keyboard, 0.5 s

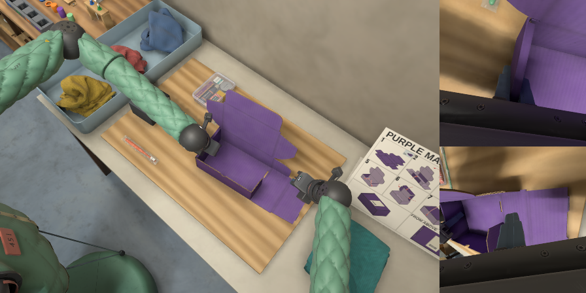R 230 1006 413, -30 80 52, 74 54 -39, 0. L -46 1068 587, 23 91 35, 83 1 -56, 9. Base. Camera 1108, -1 88 48, 100 1 0

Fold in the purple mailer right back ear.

R> d18 f35 w63 i3 e3 j10 L> f1 w1 x9
